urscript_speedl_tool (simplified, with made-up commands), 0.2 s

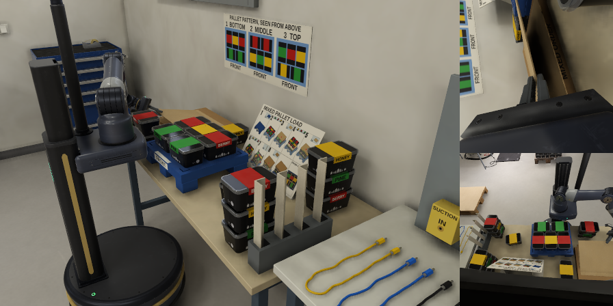R -414 731 2045, 93 36 -11, -37 90 -23, 7. Base. Camera 841, -1 44 90, 100 2 0

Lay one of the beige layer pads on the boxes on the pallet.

speedl(in_tool([0.017, -0.192, -0.022, 0.00, 0.00, 0.00]), a=5)
rq_move(254)
set_base([0.000, 0.000, 0.00])
